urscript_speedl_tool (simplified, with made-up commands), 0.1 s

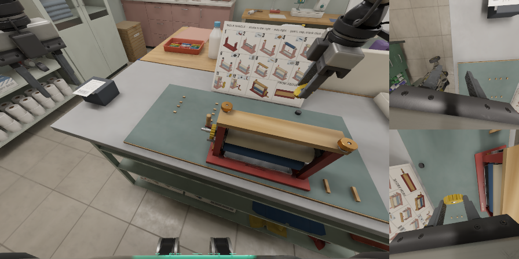R 299 220 334, -2 99 12, -33 11 -94, 41. L -329 192 302, 0 100 0, 57 0 82, 56. Base. Head 0 50. Camera 1311, 0 77 64, 100 0 0

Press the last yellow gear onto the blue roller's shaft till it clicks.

right: speedl(in_tool([-0.330, 0.145, -0.140, -0.22, 0.42, -0.35]), a=5)
right: rq_move(184)
left: speedl(in_tool([0.000, 0.000, 0.000, 0.00, 0.00, 0.00]), a=5)
left: rq_move(125)
set_base([0.000, 0.000, 0.00])
set_head([0.00, 0.00])
